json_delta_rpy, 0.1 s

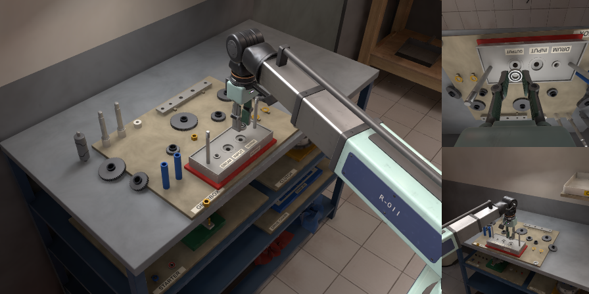R 701 -175 108, -1 0 -100, -2 100 0, 26. Base. Camera 125 540 826, 50 -55 -66, -73 -68 1

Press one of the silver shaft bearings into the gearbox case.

{"arm": {"position": {"x": -0.1, "y": -0.1, "z": -3.3}, "grip": 0.18}}
